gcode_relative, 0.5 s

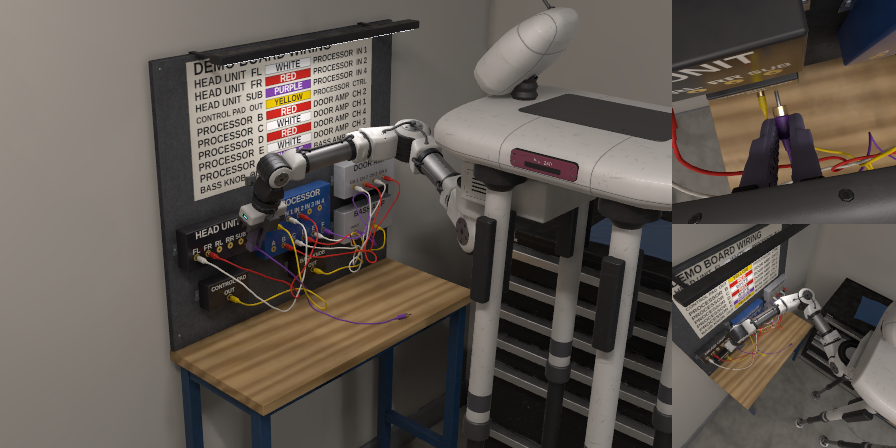R 759 217 259, 36 1 -93, 0 -100 -1, 11. Camera -781 1483 1117, 65 -66 -38, -71 -71 0

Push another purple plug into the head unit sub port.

G91 G1 X24.2 Y-1.1 Z-0.2 A0.0 B-0.6 C0.0 S0.0
